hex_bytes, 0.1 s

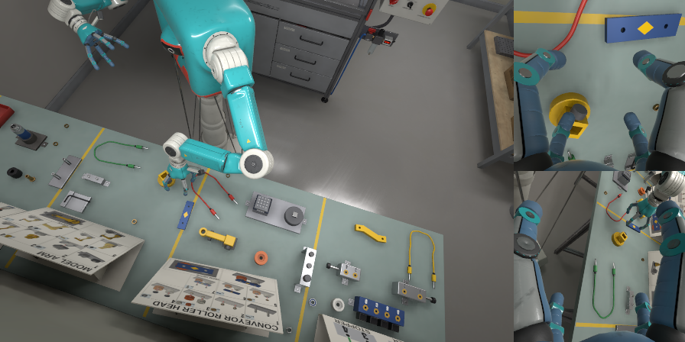R -494 758 828, 71 51 -48, -57 3 -82, 126, tips 0 -73 123, 72 0 123, 0 72 123, -72 0 123. L -222 989 401, -8 96 -27, 52 -20 -83, 86, tips 0 50 123, 50 0 123, 0 -50 123, -50 0 123. Base. Camera 1080, 8 90 43, 100 -9 0

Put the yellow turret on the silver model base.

80080080080080080000080080080080080080080080080080080080079A6F97D57F27C2755506800800800800800800800800800800800800800800800
